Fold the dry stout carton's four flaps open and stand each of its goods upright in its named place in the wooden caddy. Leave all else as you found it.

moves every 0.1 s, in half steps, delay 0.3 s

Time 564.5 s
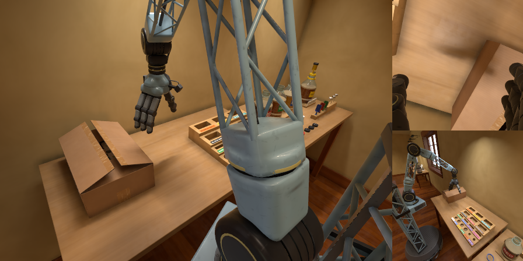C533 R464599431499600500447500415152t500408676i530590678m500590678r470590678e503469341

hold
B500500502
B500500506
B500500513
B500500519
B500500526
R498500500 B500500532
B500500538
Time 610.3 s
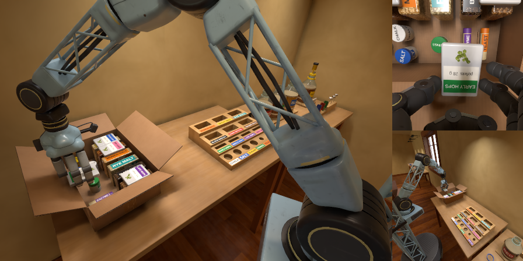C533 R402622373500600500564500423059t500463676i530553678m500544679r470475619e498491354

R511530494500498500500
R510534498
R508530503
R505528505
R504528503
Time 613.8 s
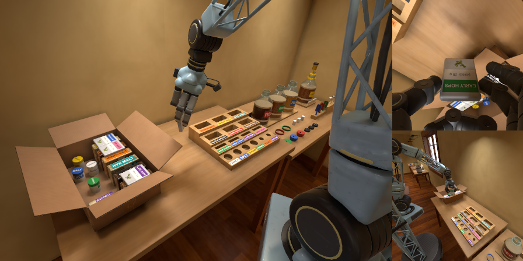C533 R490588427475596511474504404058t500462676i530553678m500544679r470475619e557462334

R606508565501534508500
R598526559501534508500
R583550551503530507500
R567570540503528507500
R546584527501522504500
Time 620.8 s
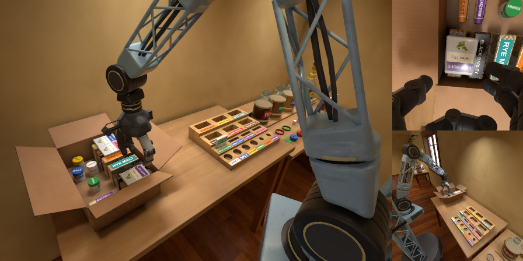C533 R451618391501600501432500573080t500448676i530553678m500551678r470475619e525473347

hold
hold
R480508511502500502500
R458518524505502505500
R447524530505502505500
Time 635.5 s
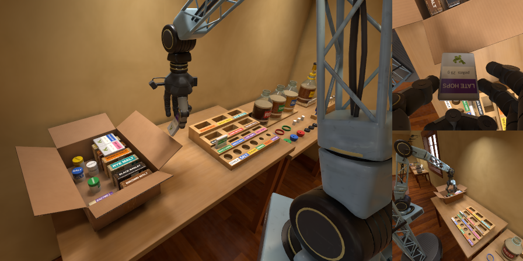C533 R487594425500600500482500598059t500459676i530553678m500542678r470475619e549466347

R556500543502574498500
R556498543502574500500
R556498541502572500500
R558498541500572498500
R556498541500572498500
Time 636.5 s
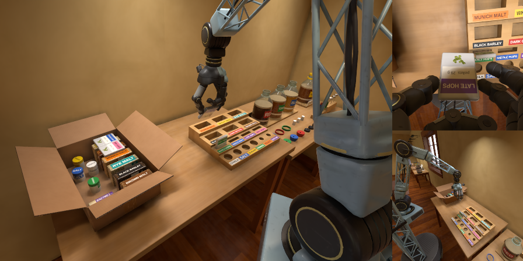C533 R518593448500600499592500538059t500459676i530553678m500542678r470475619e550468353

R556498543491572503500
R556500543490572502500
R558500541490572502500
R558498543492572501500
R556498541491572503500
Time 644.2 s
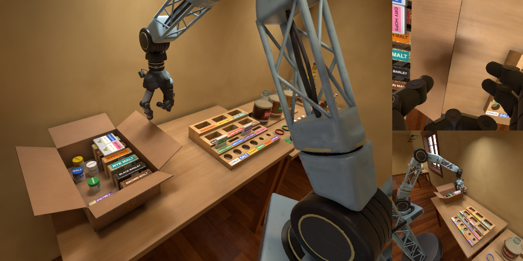C533 R459600444501600500558500582079t500449676i530553678m500550678r470475619e527480366

R393526459498408502500e461540532
R400552463498410502500e459548540
R416576467498416502500
R443592475499434504500
R468594485499456504500
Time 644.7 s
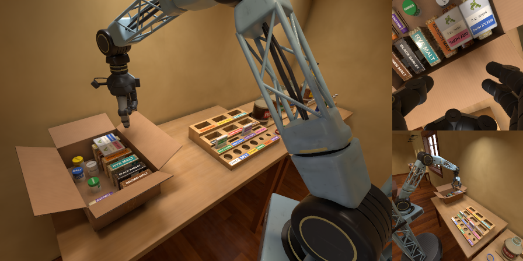C533 R427604431502600500468500595079t500449676i530553678m500550678r470475619e515491373

R490574497499474504500
R498548500500488502500
R502522500500496502500
hold
R500500500
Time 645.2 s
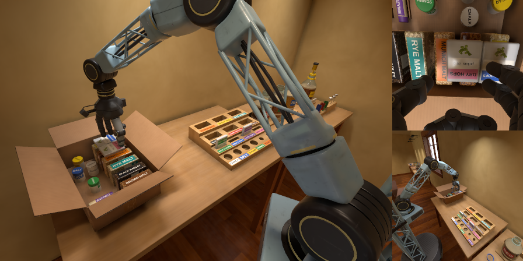C533 R418623428501600500435500576079t500449676i530553678m500550678r470475619e508500379

R500500500
R503502496
R511510483498500498500
R516516472495500495500
R520520465495502495500
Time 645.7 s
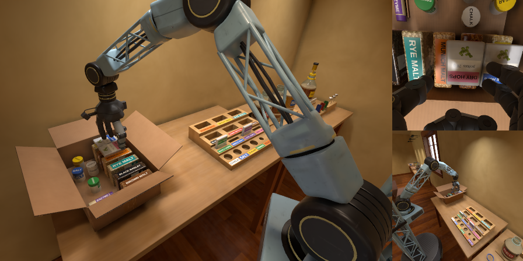C533 R418625428500600500434500575079t500449676i530553678m500550678r470475619e508501380

R519520468495502495500
R513520480
R505518493
R507514493i500499500
R512512488
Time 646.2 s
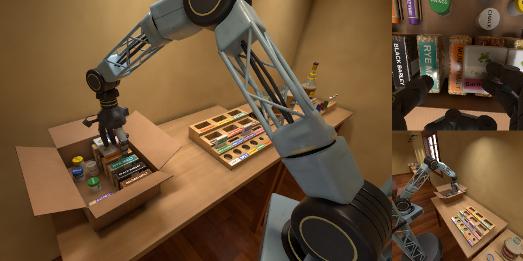C533 R422630420503600497435505576079t500449676i530553678m500550678r470475619e508500379

R517510480i500497500
R522510477i500495500m500498500e510494500
R524510473i500494500m500497500
R524508475i500494501m500495500
R524508475m500495500
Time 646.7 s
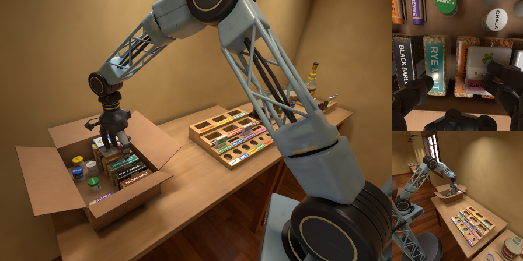C533 R425631417502600497435503576080t500449676i530553678m500552678r470475619e510497378

R524508475
R524508475i500504501m500503501
R522506477i500507501m500503501
R512494486i500508500m500504500
R502484500
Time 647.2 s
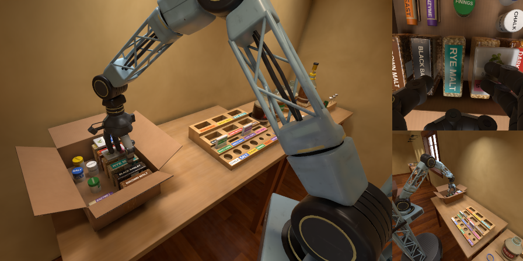C533 R430631411502600497435503576076t500449676i530550678m500548678r470475619e513493375

R484484524500500500500i500499500m500501500
R471492542504500503500i500496500m500499500
R466500549506500503500i500495500
R469500544506500503500
R482500526
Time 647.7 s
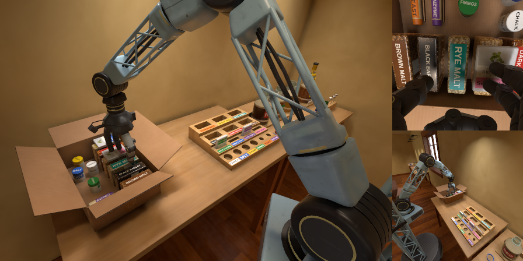C533 R430628412502600497435503576080t500449676i530557678m500552678r470475619e514491373

R495498509502500502500
R500500500
hold
R498502500498500500500
R490506502495498495500
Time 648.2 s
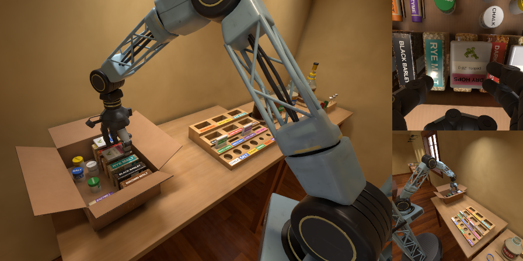C533 R425628419500600500435500576079t500449676i530553678m500551678r470475619e511496376

R483514506493498493500
R485524506
R496524501
R505514497500500500500
R507510493i500499500
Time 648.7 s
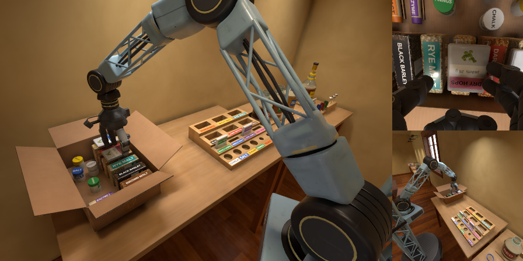C533 R423631420504600496434505575079t500449676i530553678m500551678r470475619e508500379

R510510489i500498500
R517508482m500501502e510496503
R517508480i500497500e512494504
R517502482i500498500e508492499
R507480491i500501500e509486491
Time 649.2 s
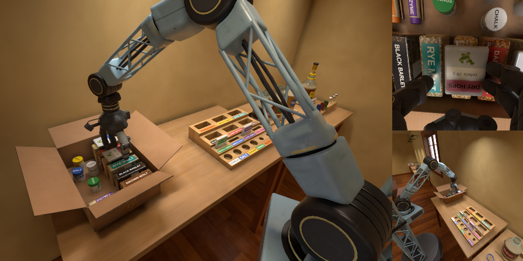C533 R424632418503600497434504575078t500449676i530552678m500550678r470475619e509499379

R502466498m500499499
R496476516503500505500
R492492523507500507500
R493500517
hold
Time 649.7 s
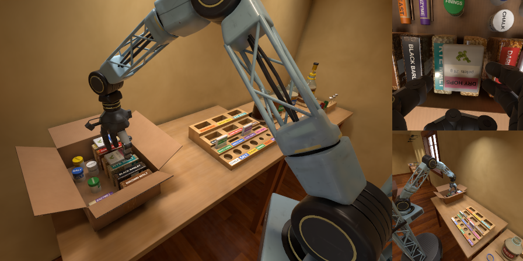C533 R426628416503600497434504575079t500449676i530552678m500551679r470475619e511496377

R500500500
hold
hold
R502502498
R505510495
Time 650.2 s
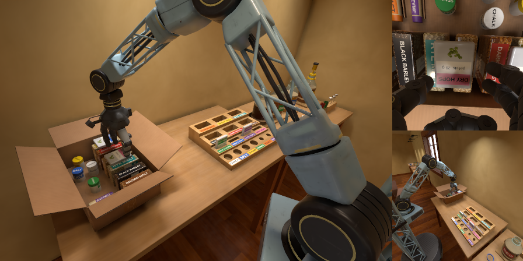C533 R425628419500600500434500575078t500449676i530552678m500550678r470475619e512496377

R507520491500498500500
R505524491
R503524494
R502522498
R502520500
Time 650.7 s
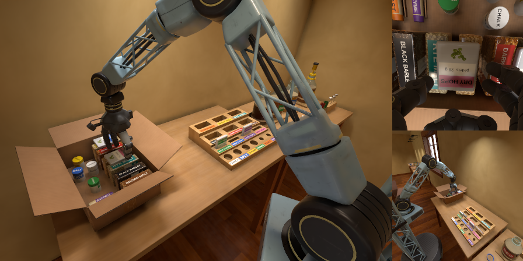C533 R426631418500600500433500574078t500449676i530552678m500550678r470475619e511496377

R500510500
hold
Rt500501500
hold
Rm500492500
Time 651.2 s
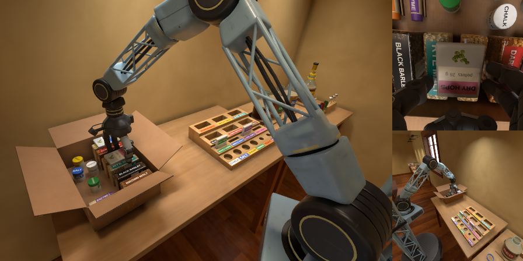C533 R426635418500600500433501574078t500449676i530552678m500550678r470475619e510497378

Rt500511500
Rm500493500
Rm500492499
Rm500492499
hold
hold
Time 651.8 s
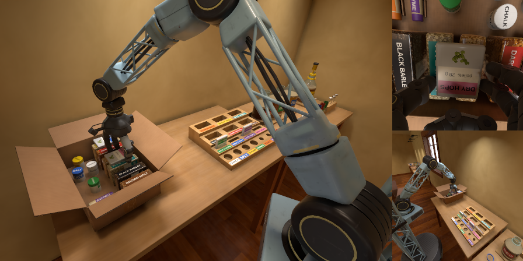C533 R427635417501600499433501574067t500454676i530552678m500545678r470475619e510497378

hold
hold
Rm500495500
hold
Rt500505500
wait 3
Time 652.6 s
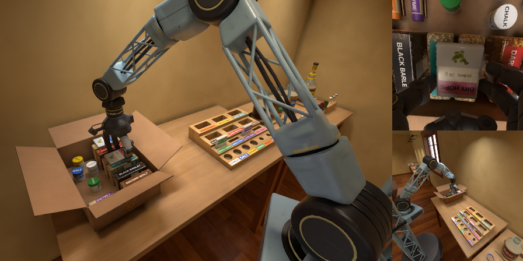C533 R427635418501600499433501574065t500454676i530552678m500542678r470475619e510497378

Rt500504500
hold
hold
Rt500511499m500492499
hold
Rt500511499m500492499
R498504502
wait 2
R500504500
hold
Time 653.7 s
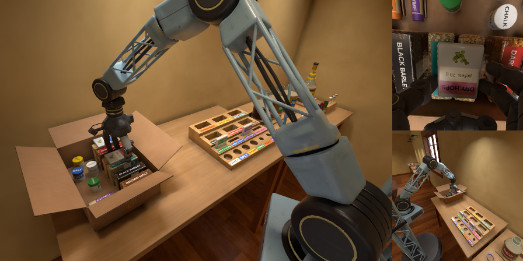C533 R426635418501600499433501574062t500457676i530552678m500542678r470475619e510498378

hold
hold
R496492497502488502500
R493480493502474502500
R490474484502458502500
R488474474500444500500t500508499
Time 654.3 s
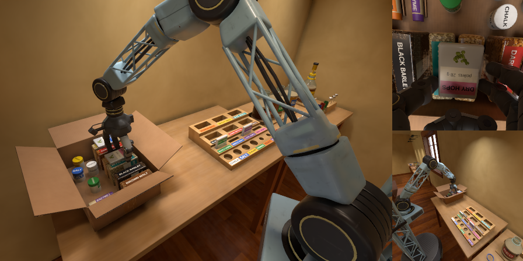C533 R427634417501600499433501574060t500458676i530552678m500542678r470475619e510497378

R485478467500434500500t500509499
R481482465500428500500e512502512
R481486463500426500500t500509499
R481490463498426500500t500509499m500492499
R479492462498428500500
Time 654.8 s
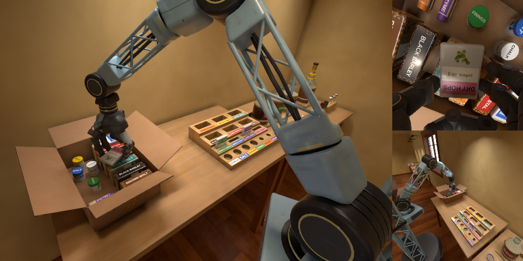C533 R423628410500600500404500528058t500461676i530552678m500543679r470475619e514495379

R479492462500428500500
R479492462500426500500
R482492461498426500500
R481494463498426502500e503516521
R481496463498428502500e503518523
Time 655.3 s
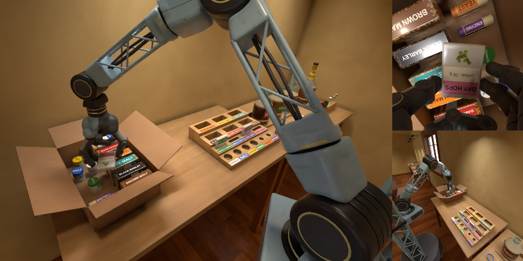C533 R418626401500600501406500467057t500464676i530552678m500544679r470475619e515497381

R480496461500428500500e497518520
R480496459500426500500
R480496461498426500500
R481494463498426500500
R480496461500426500500
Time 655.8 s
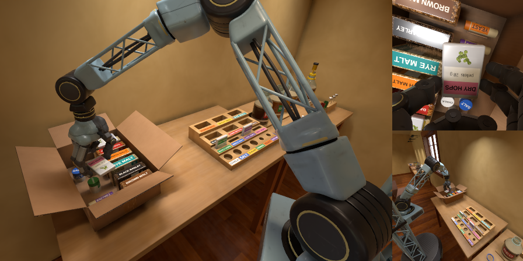C533 R412624390500600500454500411057t500464676i530552678m500544679r470475619e514501386

R480496461500428502500
R480494461498428502500e491526517
R481496463498428500500e489528519
R481496465500432500500e488526514
R483496467500440500500e488520510
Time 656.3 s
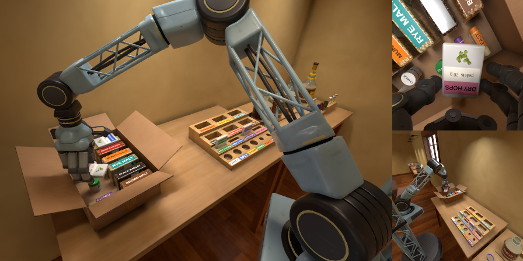C533 R408623380500600500514500401057t500464676i530552678m500544679r470475619e513505389

R487496476500456500500e491516509
R492498485500472500500
R497500493500486500500
hold
hold
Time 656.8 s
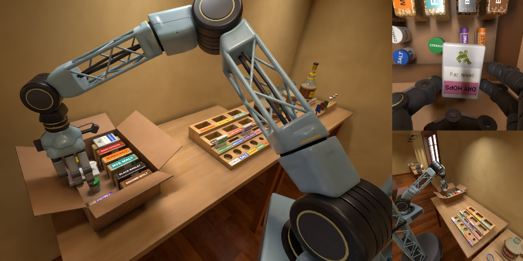C533 R404622372500600500562500422057t500464676i530552678m500544679r470475619e509511392

hold
R504516499500500500500
R508530499
R508536501
R507530505
R506530503
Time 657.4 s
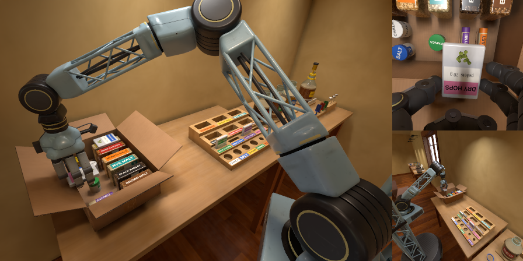C533 R404624372500600500565500424057t500464676i530552678m500544679r470475619e509513393

R504528503
R504510503
R505488505
R505470505
R504466503
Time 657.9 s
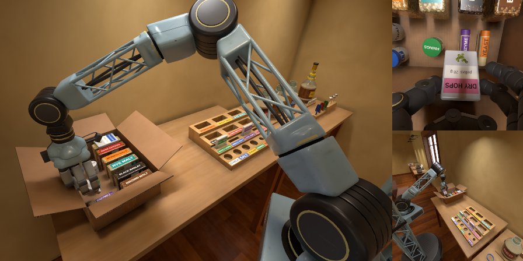C533 R405632373500600500565500424057t500464676i530552678m500544679r470475619e508515395

R502476500500498500500
hold
hold
hold
R500478502500506500500
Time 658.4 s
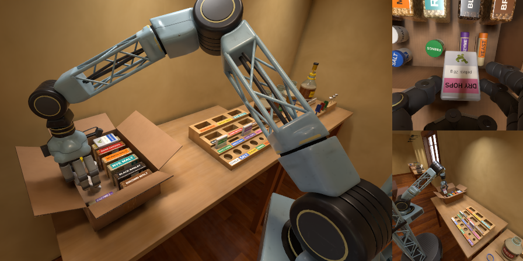C533 R406626373500600500566500425057t500464676i530552678m500544679r470475619e511512394

R504452503500516500500e519478493
R513420508500530502500
R524404516500546502500
R535406525500560502500
R546424533500570502500
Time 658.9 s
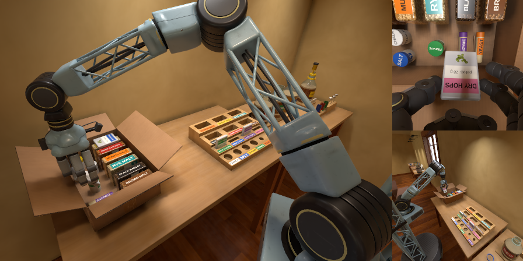C533 R407617374499600500556500417057t500464676i530552678m500544679r470475619e514507392

R555444539500574502500
R558458541500574502500e562446467
R562472542500572502500
R562482544500572502500
R564490544500574502500
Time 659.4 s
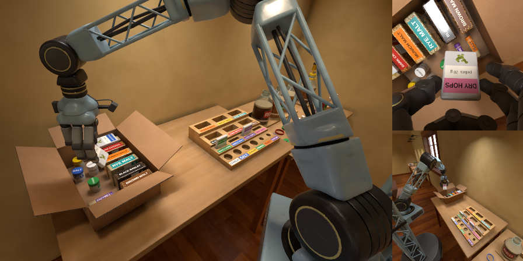C533 R418599382497600501504501400057t500464676i530552678m500544679r470475619e527492383

R564494544500574500500
R566496546498572498500
R566498546496572497500
R566498546496574497500e526480476
R566498546498574498500e524482477
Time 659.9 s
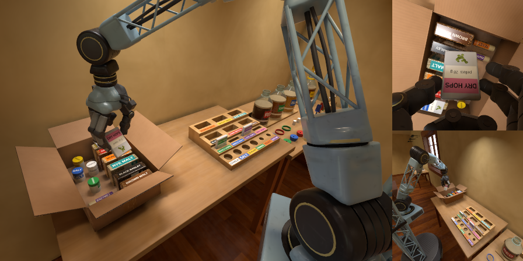C533 R435596394496600503440500420057t500464676i530552678m500544679r470475619e540480373

R564498546498572498500
R564498544496572497500
R566498546497572495500
R566498546499572496500
R566498544500572498500
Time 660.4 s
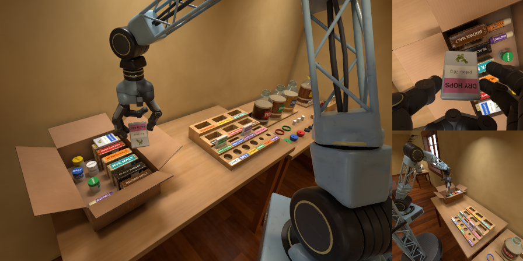C533 R452595406498600501403499476057t500464676i530552678m500544679r470475619e547474365

R566498544500574500500
R566498546500574500500
R566498546500572498500e516494488
R566498544500572498500e516496490
R566498544502574498500e513494492
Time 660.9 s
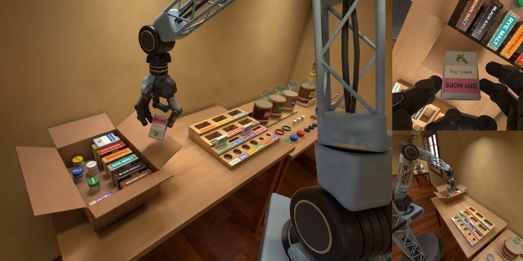C533 R470595418500600500410500543057t500464676i530552678m500544679r470475619e551470359

R564498546502574498500e511494494
R564498546500572498500e509496495
R566498546500572500500
R566498544500572500500
R566498544502572498500
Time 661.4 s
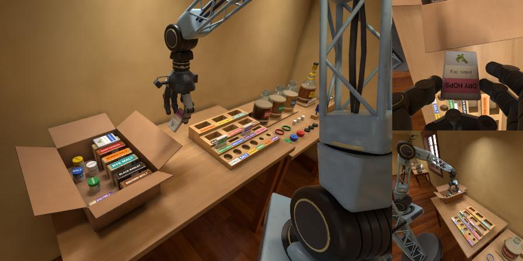C533 R489594432500600500463500593057t500464676i530552678m500544679r470475619e555469356

R564498544502574498500
R564498544500574498500
R566498544500572498500
R566498546500572498500
R564498546502574500500e510506514
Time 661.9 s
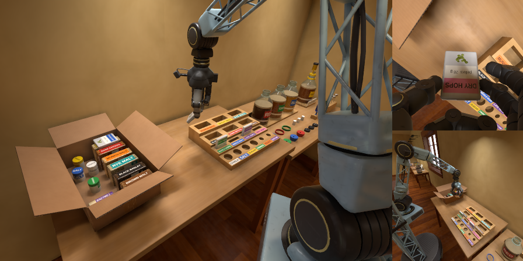C533 R506594444500600500531500595057t500464676i530552678m500544679r470475619e557469357

R566498546502574500500e512506516
R568500547502572498500
R564498544500572498500
R562498544500574498500
R566498546502574498500
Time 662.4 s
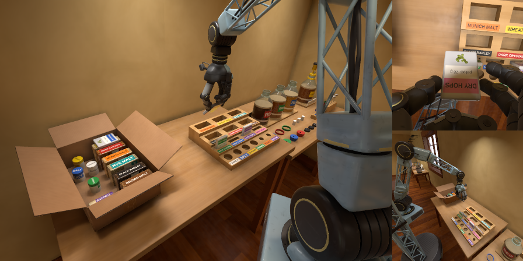C533 R523593455500600500580500560057t500464676i530552678m500544679r470475619e559470360

R566500544500572500500
R564498546496572501500
R566498546491572505500e515524545
R566500546487572506500
R568500545487572508500
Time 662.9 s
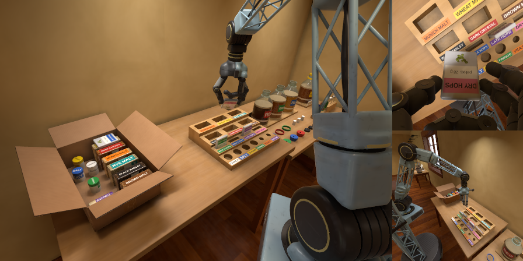C533 R540593467499600499600501496057t500464676i530552678m500544679r470475619e559473365

R564498546487570508500
R566498544487570508500
R566500544487570508500
R566500544488572510500e534530544
R566502542494570515500
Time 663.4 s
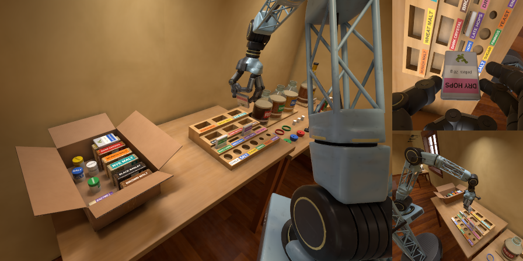C533 R559593481487599490571502430057t500464676i530552678m500544679r470475619e563482381

R567504540499570522500
R563510538502570525500
R561516536504568525500
R560526533504568525500
R556538533506570525500
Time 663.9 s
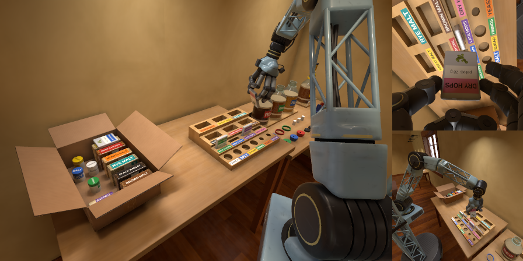C533 R574593492469595496519503402057t500464676i530552678m500544679r470475619e571487388

R550556530506570525500
R547572525507568523500
R537586520509560520500e540510506
R526594512509552518500
R516598504508542513500
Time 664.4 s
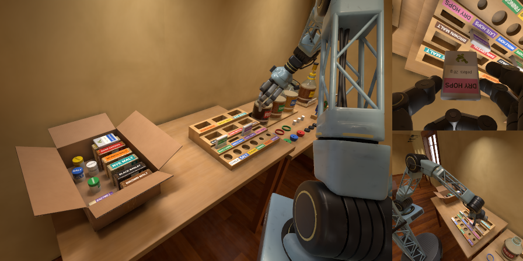C533 R590605502454584528451502413057t500464676i530552678m500544679r470475619e583490391

R506594501507530509500
R498574498505520505500
R499554494504514501500
R497528495
hold
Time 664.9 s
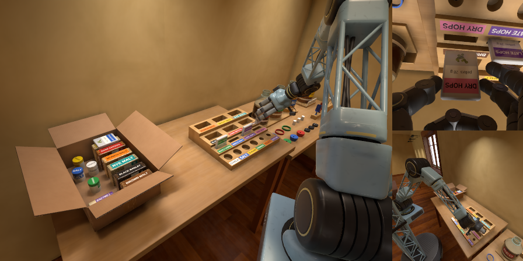C533 R594629505457576548424498435057t500464676i530552678m500544679r470475619e592496395

hold
R498500498500500500500
hold
hold
R500504500502500502500
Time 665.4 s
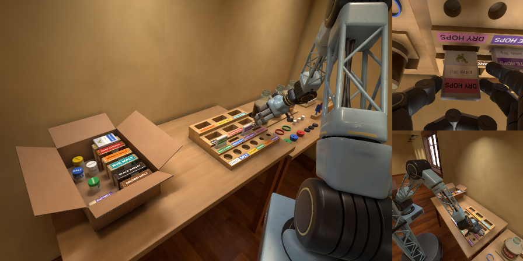C533 R594632505459576550422499437057t500464676i530552678m500544679r470475619e593496396

R502510500503500505500
R502512500
R500512500
R498516500
R500522500
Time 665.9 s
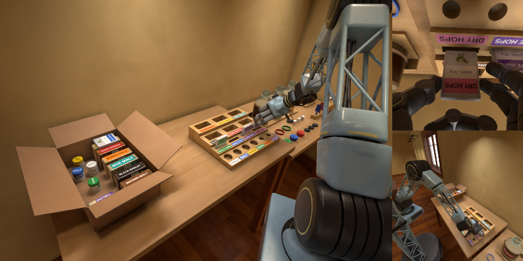C533 R594634505457574551422498437057t500464676i530552678m500544679r470475619e595498397

R502524500
R500522498
R500522498
R500520500
R498514500
